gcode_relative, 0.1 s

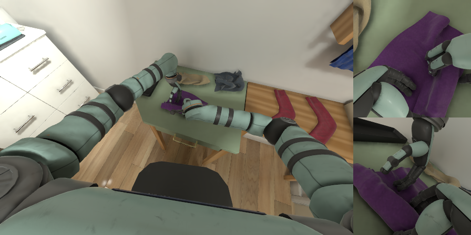R 482 28 775, 4 20 -98, 100 -3 4, 37, tips 13 10 104, 18 60 106, 3 59 105. L 523 86 789, -71 16 -69, -55 49 68, 46, tips 13 -8 105, 18 -69 105, 4 -64 104. Base. Camera 132 10 1333, 47 8 -88, 13 -99 -2

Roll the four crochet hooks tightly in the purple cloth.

T1 G91 G1 X0.0 Y0.0 Z0.0 A0.0 B0.0 C0.0 S22.5
T2 G91 G1 X0.0 Y0.0 Z0.0 A0.0 B0.0 C0.0 S67.7
T2 M100 (middle) -0.1 -1.5 -0.7
